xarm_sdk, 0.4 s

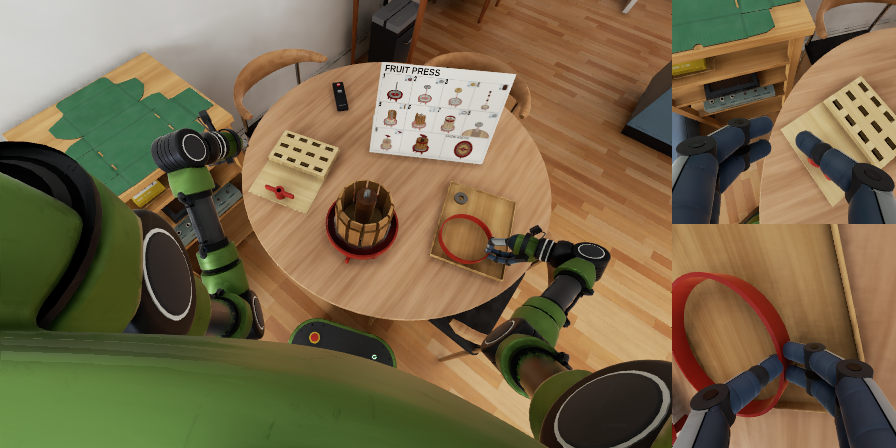R 523 -355 766, 13 38 -92, -31 -86 -40, 0, tips 0 -8 145, 12 7 146, -12 7 146. L 487 438 1000, 40 41 -82, 71 -71 0, 20, tips 0 19 146, 12 -19 147, -12 -18 147. Base. Camera 92 17 1619, 41 12 -91, 29 -96 0
right.set_servo_cartesian([523.4, -355.0, 766.4, -156.6, 0.1, -19.6])
right.set_gripper_position(0)
right.move_thumb(0.0, -7.7, 144.9)
right.move_index(11.5, 7.3, 146.2)
right.move_middle(-11.5, 7.4, 146.0)
left.set_servo_cartesian([487.3, 438.5, 999.7, -179.9, -34.8, 45.0])
left.set_gripper_position(138)
left.move_thumb(0.0, 19.1, 145.6)
left.move_index(11.5, -18.5, 146.6)
left.move_middle(-11.5, -18.3, 146.6)
base.move(0.0, 0.0, 0.0)

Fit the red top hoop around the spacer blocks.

right.set_servo_cartesian([519.0, -321.1, 845.9, -155.9, -0.1, -17.4])
right.set_gripper_position(4)
right.move_thumb(0.0, 21.4, 126.2)
right.move_index(11.5, -16.4, 133.5)
right.move_middle(-11.5, -14.3, 134.4)
left.set_servo_cartesian([486.8, 438.6, 999.8, -179.9, -34.8, 45.0])
left.set_gripper_position(141)
left.move_thumb(0.0, 19.0, 145.4)
left.move_index(11.5, -18.3, 146.5)
left.move_middle(-11.5, -18.3, 146.5)
base.move(-0.2, -0.1, 0.0)
